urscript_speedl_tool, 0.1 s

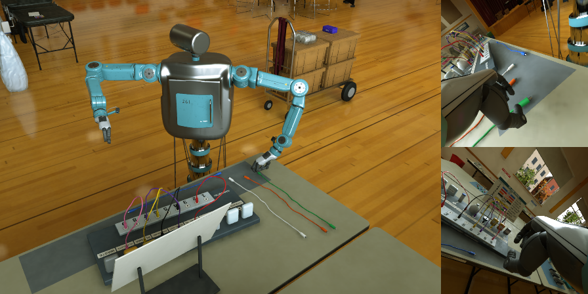R -521 951 1542, 12 93 -35, 30 -38 -88, 10, tips 17 30 106, 18 65 108, 6 44 74. L 216 1220 1702, -10 98 14, 87 2 49, 15, tips 17 -26 106, 18 -68 108, 6 -43 74. Base. Camera 1244, 0 53 85, 100 0 0

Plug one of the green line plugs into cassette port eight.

speedl(in_tool([0.000, 0.000, 0.000, 0.00, 0.00, 0.00]), a=5) # right
rq_move(230) # right
set_thumb([0.000, 0.000, 0.000]) # right
set_index([0.000, 0.000, 0.000]) # right
set_middle([0.000, 0.000, 0.000]) # right
speedl(in_tool([0.000, -0.001, 0.065, 0.04, 0.01, -0.02]), a=5) # left
rq_move(216) # left
set_thumb([0.000, 0.000, 0.000]) # left
set_index([0.000, 0.000, 0.000]) # left
set_middle([0.000, 0.000, 0.000]) # left
set_base([0.000, 0.000, 0.00])
